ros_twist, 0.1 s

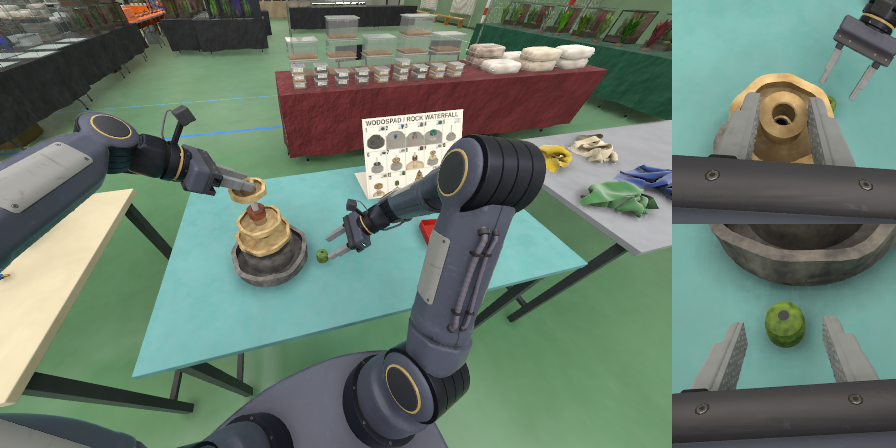R 439 -169 56, 18 75 -64, 97 -23 0, 57. L 515 12 295, 19 -74 -64, -97 -25 0, 35. Base. Head -21 47. Camera 47 -30 606, 63 -25 -73, -37 -93 0

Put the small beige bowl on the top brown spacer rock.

right_twist: {linear: {x: 0.000, y: 0.000, z: 0.000}, angular: {x: 0.00, y: 0.00, z: 0.00}}
right_gripper: {position: 0.057}
left_twist: {linear: {x: 0.000, y: 0.000, z: 0.000}, angular: {x: 0.00, y: 0.00, z: 0.00}}
left_gripper: {position: 0.026}
cmd_vel: {linear: {x: 0.000, y: 0.000}, angular: {z: 0.00}}
head: {pan: 0.00, tilt: 0.00}
